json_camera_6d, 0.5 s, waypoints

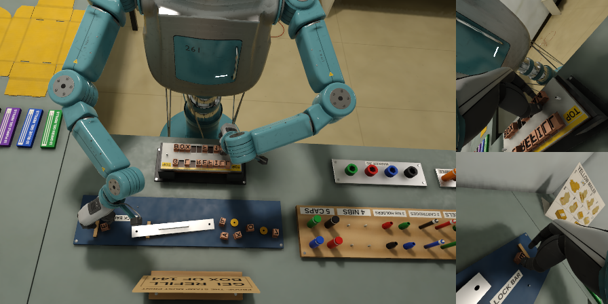R -358 201 943, -10 46 88, -94 24 -23, 14, tips 15 26 124, 15 68 126, 6 44 74. L -17 -15 1061, -31 45 84, 2 88 -47, 6, tips 15 -31 124, 16 -60 125, 7 -44 63. Base. Camera 1017, 10 -45 -89
{"right": {"position": [-0.358, 0.201, 0.943], "rotation": [0.321, 0.856, -0.405, -0.942, 0.244, -0.232], "gripper": 0.014, "thumb": [0.015, 0.026, 0.124], "index": [0.015, 0.068, 0.126], "middle": [0.006, 0.044, 0.074]}, "left": {"position": [-0.017, -0.015, 1.061], "rotation": [0.949, 0.130, 0.286, 0.019, 0.885, -0.466], "gripper": 0.006, "thumb": [0.015, -0.031, 0.124], "index": [0.016, -0.060, 0.125], "middle": [0.007, -0.044, 0.063]}, "base": [0.000, 0.000, 0.000]}

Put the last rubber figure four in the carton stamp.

{"right": {"position": [-0.359, 0.207, 0.954], "rotation": [0.324, 0.856, -0.403, -0.941, 0.247, -0.233], "gripper": 0.014, "thumb": [0.015, 0.026, 0.125], "index": [0.015, 0.068, 0.126], "middle": [0.006, 0.044, 0.075]}, "left": {"position": [-0.017, -0.014, 1.062], "rotation": [0.949, 0.130, 0.287, 0.020, 0.885, -0.466], "gripper": 0.004, "thumb": [0.015, -0.031, 0.124], "index": [0.016, -0.060, 0.125], "middle": [0.006, -0.044, 0.063]}, "base": [0.000, 0.000, 0.000]}
